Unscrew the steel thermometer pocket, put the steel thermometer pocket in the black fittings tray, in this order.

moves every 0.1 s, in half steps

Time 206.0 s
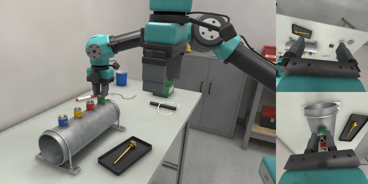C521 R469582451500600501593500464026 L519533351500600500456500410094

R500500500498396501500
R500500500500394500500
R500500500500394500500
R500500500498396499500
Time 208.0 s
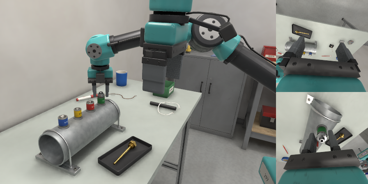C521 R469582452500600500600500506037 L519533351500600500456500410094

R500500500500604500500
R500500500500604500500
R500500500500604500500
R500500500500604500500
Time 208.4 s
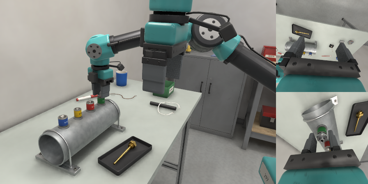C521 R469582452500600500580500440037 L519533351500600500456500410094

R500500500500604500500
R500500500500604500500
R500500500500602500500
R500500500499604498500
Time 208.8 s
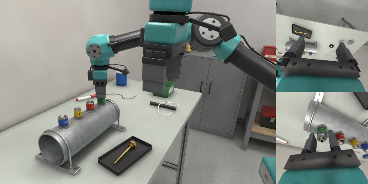C521 R469582452499600500503500400037 L519533351500600500456500410094

R500500500499604498500
R500500500502604499500
R500500500502604499500
R500500500500604500500
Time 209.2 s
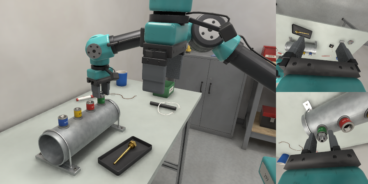C521 R469582451500600500430500428037 L519533351500600500456500410094

R498500501500602500500
R500500500500604500500
R500500500502606499500
R500500500502604499500
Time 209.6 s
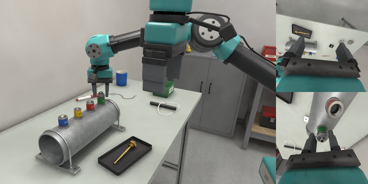C521 R469582452500600500400500499037 L519533351500600500456500410094

R499502498500602500500
R500500500500596500500
R500500500500584500500
R500500500500554500500
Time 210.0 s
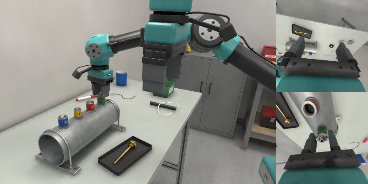C521 R469582451500600500424500565037 L519533351500600500456500410094

R500500500500522500500
hold
R500500500502500499486
hold
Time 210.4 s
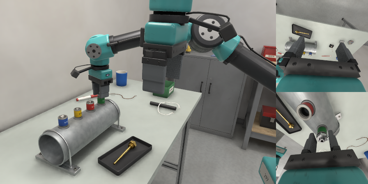C521 R469582452500600500431500572034 L519533351500600500456500410094

hold
R500500500500500500493
hold
hold
R500500500498456501500
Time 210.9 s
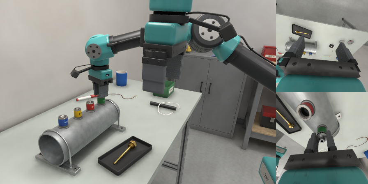C521 R469582452500600500428500569027 L519533351500600500456500410094

R500500500498412501500
R500500500498396501500
R500500500498396501500
R500500500498396501500
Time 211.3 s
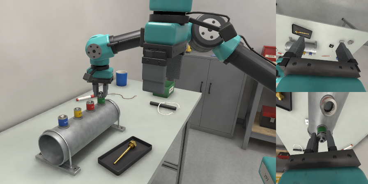C521 R469582451500600500400500498027 L519533351500600500456500410094

R500500500498394501500
R500500500498394501500
R500500500498396501500
R500500500500396500500
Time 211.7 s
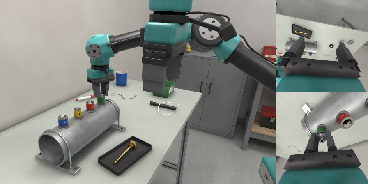C521 R469582451500600500425500434027 L519533351500600500456500410094

R500500500500396500500
R500500500500394500500
R500500500500396500500
R500500500498396499500
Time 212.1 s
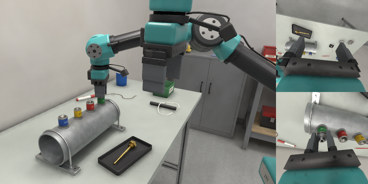C521 R469582452500600500495500400026 L519533351500600500456500410094

R500500500498398499500
R500500500500396500500
R500500500498394501500
R500500500498396501500
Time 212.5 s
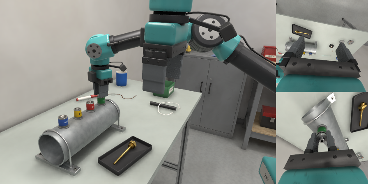C521 R469582452500600500567500426027 L519533351500600500456500410094

R500500500498396501500
R500500500498396501500
R500500500498396501500
R500500500500396500500
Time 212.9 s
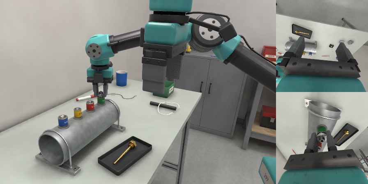C521 R469581452500600500600500497027 L519533351500600500456500410094

R500500500500396500500
R500500500498396501500
R500500500498396501500
R500500500500398500500
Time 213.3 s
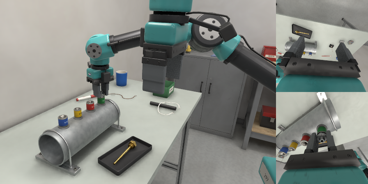C521 R469581452500600500565500576026 L519533351500600500456500410094

R500500500500406500500
R500500500498420501511
R500500500500450500500
R500500500500480500500
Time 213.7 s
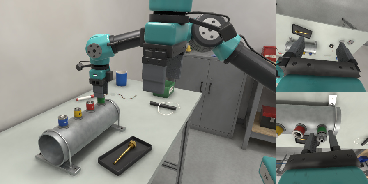C521 R469581452500600500522500598037 L519533351500600500456500410094

hold
R500500500500504500500
R500500500500536500500
R500500500500578500500
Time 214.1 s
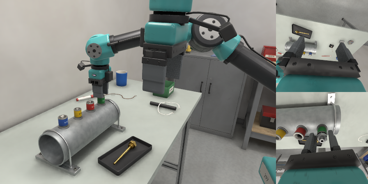C521 R469581452500600500540500592037 L519533351500600500456500410094

R500500500500598500500
R500500500500604500500
R500500500500604500500
R500500500499604498500
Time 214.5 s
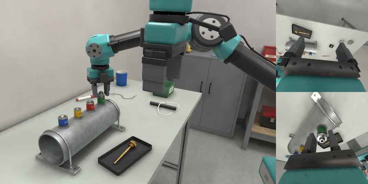C521 R469581452500600500593501537037 L519533351500600500456500410094

R500500500501604498500
R500500500502606499500
R500500500500606500500
R500500500500602500500
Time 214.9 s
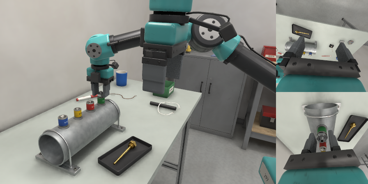C521 R469581452500600500591500459037 L519533351500600500456500410094

R500500500502604499500
R500500500502606499500
R500500500500604500500
R500500500500602500500
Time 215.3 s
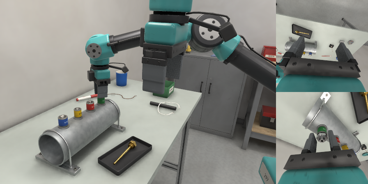C521 R469581452500600500534500406037 L519533351500600500456500410094

R500500500500604500500
R500500500500604500500
R500500500500604500500
R500500500502602499500
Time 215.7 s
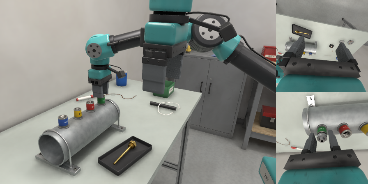C521 R469581452500600500457500410037 L519533351500600500456500410094

R500500500502606499500
R500500500500604500500
R500500500500604500500
R500500500500606500500
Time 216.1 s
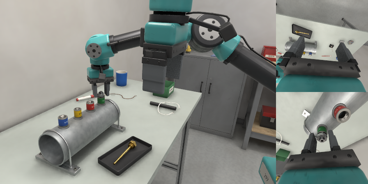C521 R469581452500600500405500468037 L519533351500600500456500410094

R500500500500602500500
R500500500500602500500
R500500500502604499500
R500500500502598499500
